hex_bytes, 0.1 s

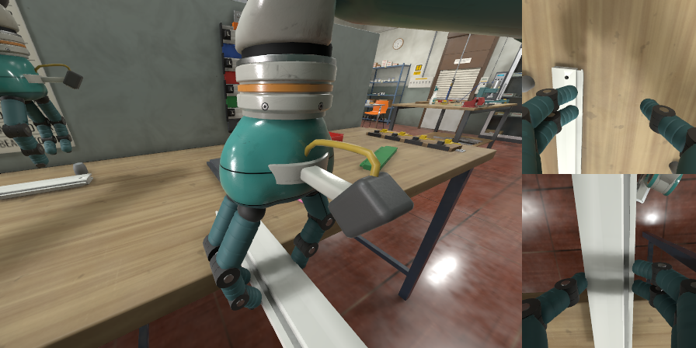R 15 160 131, 0 100 1, -88 0 -47, 42, tips 0 -29 145, 12 31 146, -12 31 146. L -384 99 326, 1 100 1, 49 0 -87, 64, tips 0 41 145, 12 -40 146, -12 -40 147. Base. Head 0 24. Camera 1056, 0 41 91, 100 0 0

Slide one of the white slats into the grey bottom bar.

800800800800800800C7B80080080080080080080080080072C7ED7E78027FD91D7E7800800800800800800800800800800800800800800
